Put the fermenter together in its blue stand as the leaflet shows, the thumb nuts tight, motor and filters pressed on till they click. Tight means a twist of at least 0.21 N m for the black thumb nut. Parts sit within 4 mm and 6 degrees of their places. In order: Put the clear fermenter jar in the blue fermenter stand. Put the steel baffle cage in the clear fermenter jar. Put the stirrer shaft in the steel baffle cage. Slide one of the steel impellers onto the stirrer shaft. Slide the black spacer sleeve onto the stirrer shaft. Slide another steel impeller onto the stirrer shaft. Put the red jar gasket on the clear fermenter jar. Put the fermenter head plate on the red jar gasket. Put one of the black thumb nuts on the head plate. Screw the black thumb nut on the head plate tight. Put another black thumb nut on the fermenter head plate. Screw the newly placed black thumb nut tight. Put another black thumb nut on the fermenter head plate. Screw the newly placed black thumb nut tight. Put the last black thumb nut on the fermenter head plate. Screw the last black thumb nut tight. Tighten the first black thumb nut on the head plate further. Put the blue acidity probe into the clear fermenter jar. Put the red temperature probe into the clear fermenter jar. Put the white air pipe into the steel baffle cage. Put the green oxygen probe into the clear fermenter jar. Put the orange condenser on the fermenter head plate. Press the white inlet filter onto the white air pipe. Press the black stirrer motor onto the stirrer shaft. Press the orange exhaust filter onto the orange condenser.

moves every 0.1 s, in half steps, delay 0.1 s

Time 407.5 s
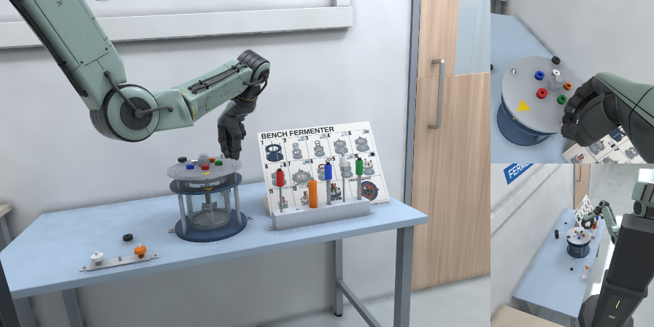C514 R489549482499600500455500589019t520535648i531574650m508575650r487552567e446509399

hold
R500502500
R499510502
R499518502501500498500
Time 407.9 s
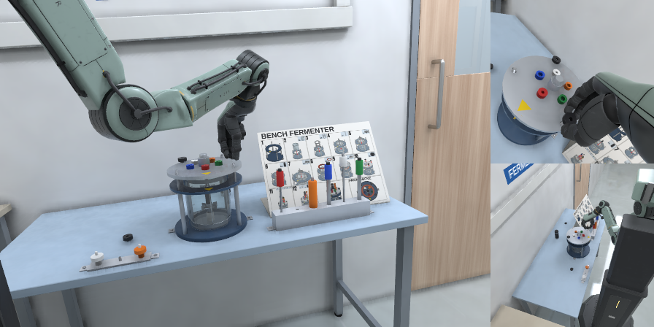C514 R488549482500600500455500590019t520535648i531574650m508575650r487552567e445509399

R497520501
R498518499t503525492
R500510500t502522493i498488496m500490496
Rt502518495i498490497m500492497
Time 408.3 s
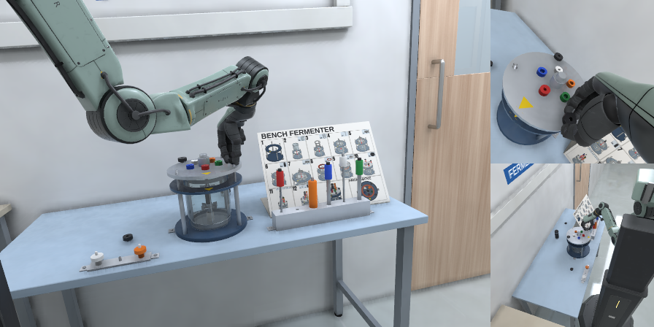C514 R488554482501600500455500589019t520535648i531574650m508575650r487552567e444510399

hold
R500500500
R500500500500502500500
R500500500500516500500
R502500501500530500500
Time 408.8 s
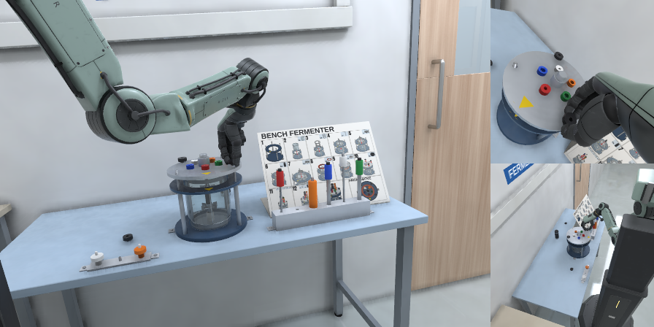C514 R488554482501600500456500590020t520535649i530574650m508575650r487552567e444510398

R500500500500534500500
R500500500500536500500
R500500500500536500500
R500500500501534498500
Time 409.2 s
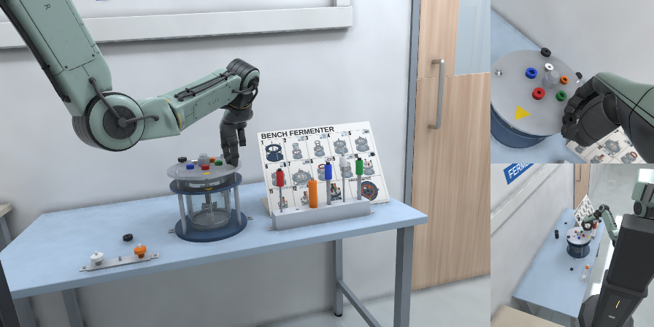C514 R488554482500600500480500598020t520535649i530574650m508575650r487552567e439512394

R500500500501520498500
hold
Rt502520494
R502500501500500500500
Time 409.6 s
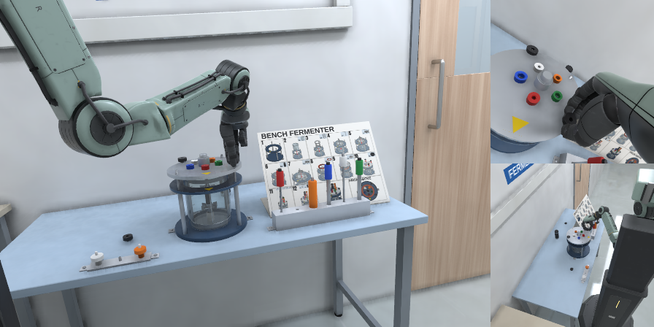C514 R488554482501600500495500600020t519535649i530574650m508575650r487552567e435514392

Rt502515496i499492497m500494497
Rt501505499i500497499m500498499
Rt500499500i500501500m500501500
hold
Ri499501500m500501500
Rt500500499i500501500m500501500
Rt500498500i500503500m500503500
Rt500494500i500509500m500506500r500499504
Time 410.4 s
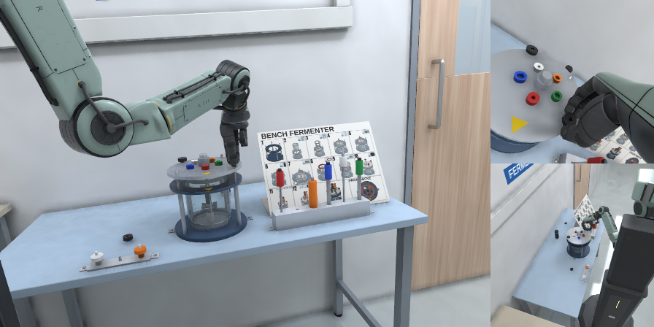C514 R488554482501600500495500600024t519532649i530576650m508577650r487552567e435514392

Rt500490500i500511500m500509500r500497507
Rt500490500i500511500m500511500r500497508
Ri500507500r500498507
Rt500498500m500505500r500500505
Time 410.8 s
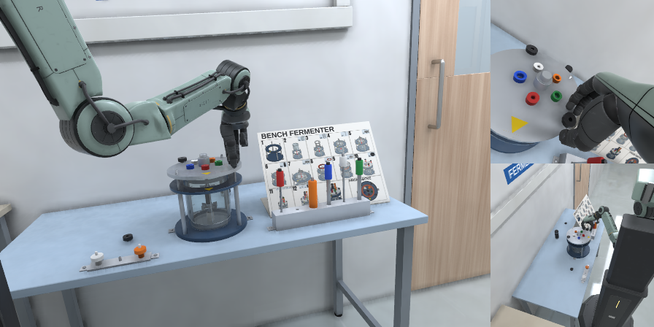C514 R488554482501600500495500600044t519523649i530587650m508586650r487549574e435514392

Rr500500504
hold
hold
hold
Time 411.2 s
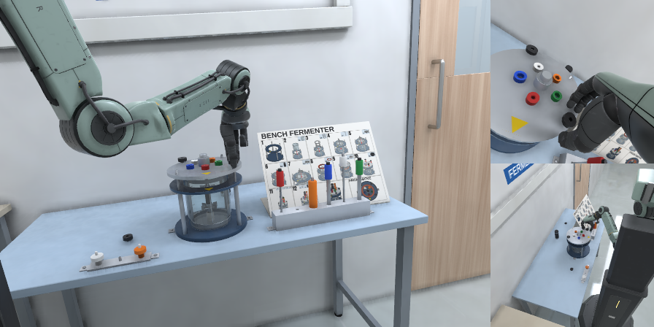C514 R488554482501600500495500600050t519521649i530590650m508591650r487548580e435514392

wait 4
R499502502
R499504513
R496504528499500502500
R478502534
R464500535
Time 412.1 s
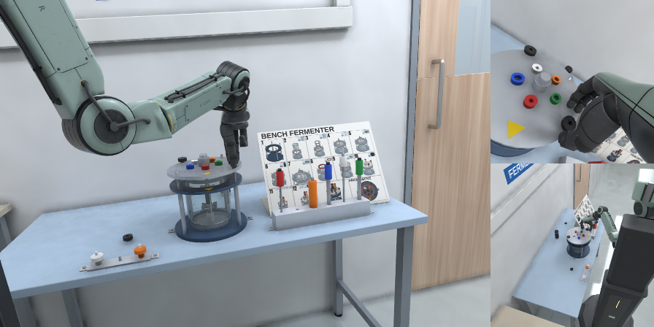C514 R488555485500600500495500600050t519521649i530590650m508591650r487548580e436513394

R477498544t502506500
R504498553t501510500
R536500539t499511500
R555500513t495508499
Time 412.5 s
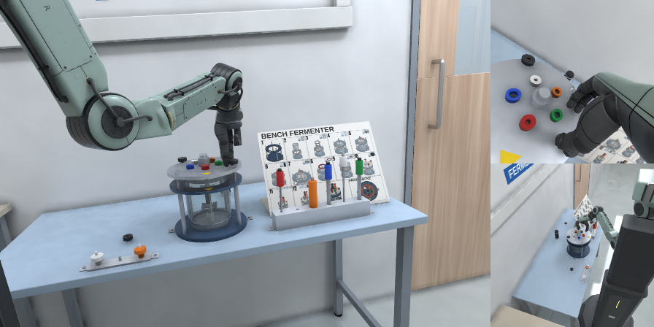C514 R483555494500600499496501600053t524518649i530590650m508591650r487548580e437512398

R550500478
R529500450t494498500
R491498447t498495500
R461502459t500493501
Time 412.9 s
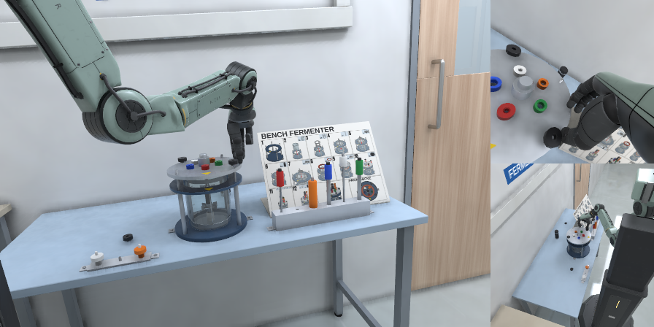C514 R493555492500600500496500600042t518530648i530590650m508591650r487548580e441510399

R448502491t504493501
R449502521t509496501
R472502546t511503501
R504500558t508509500
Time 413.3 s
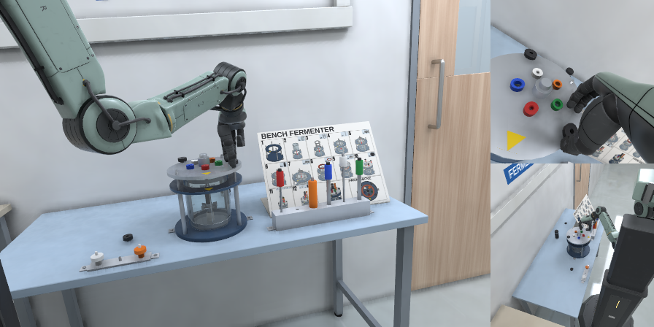C514 R484555488500600500495500600058t515513649i530590650m508591650r487548580e436513394

R536498541t502511499
R555498513t497510499
R550500478t494504499
R529500450t493499500
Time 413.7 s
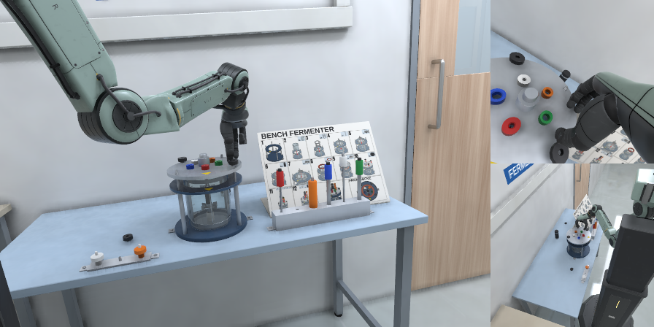C514 R489555496500600499496501600045t527526648i530590650m508591650r487548580e441510401

R495500444t494494501
R463504456500500500500t497490502
R446504490t502489502
R444502521t508493501
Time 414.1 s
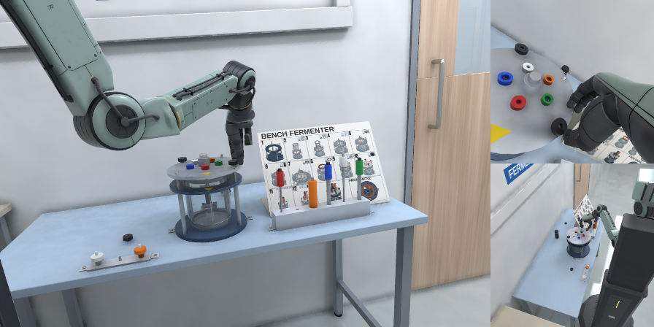C514 R490554487500600500496500600045t511526648i530590650m508591650r487548580e438512395

R469502547t511500501
R504500558t509507500
R537500540t503510500
R553498516t498511499
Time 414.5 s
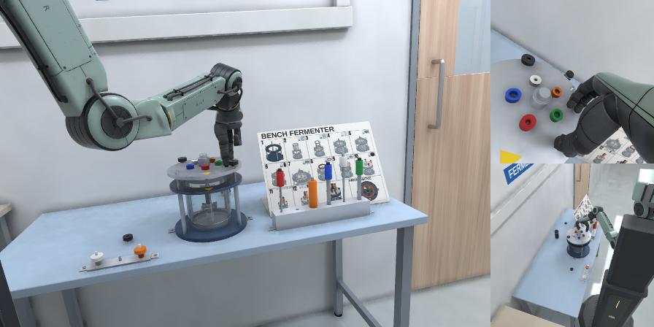C514 R484555494500600499496501600058t525513649i530590650m508591650r487548580e437512398

R541498500t493506499
R519500495t491500500
R505500496t493498500
Rt497497501
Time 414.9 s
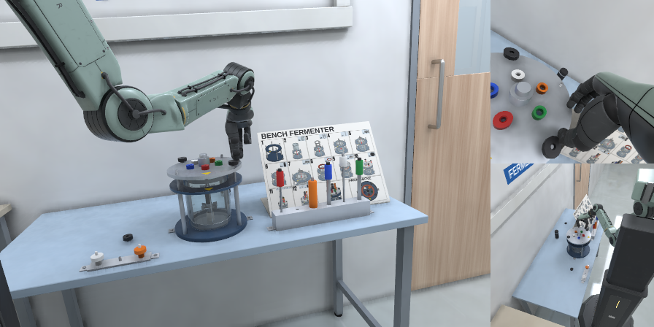C514 R491555496500600499496501600046t522525648i530590650m508591650r487548580e442510402

R496500502
Rt501498500
R499500502
hold
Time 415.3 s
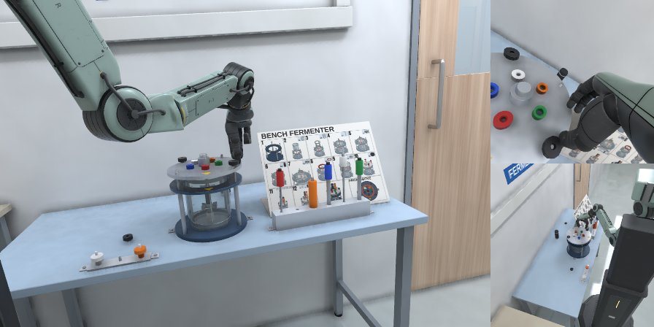C514 R491555496500600500496500600049t519522649i530590650m508591650r487548580e442510402

hold
R507500476
R512500454
R490502448t501495501
